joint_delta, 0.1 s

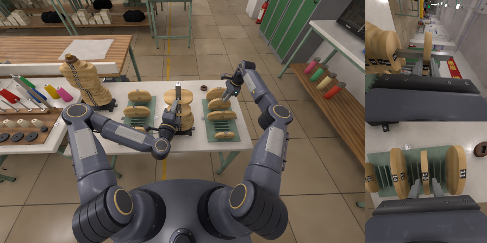R joints 29 81 75 35 103 -90 -85, 665 -288 119, -1 26 -97, 100 0 -1, 31. L joints 25 77 58 137 -7 -94 12, 476 14 290, 97 -26 0, 0 0 100, 16. Torso joints 533. Base. Camera 45 -3 786, 56 -2 -83, -3 -100 0

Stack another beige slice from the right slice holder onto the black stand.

R500507498501498508501500 L506552413476409492529484 B500500500
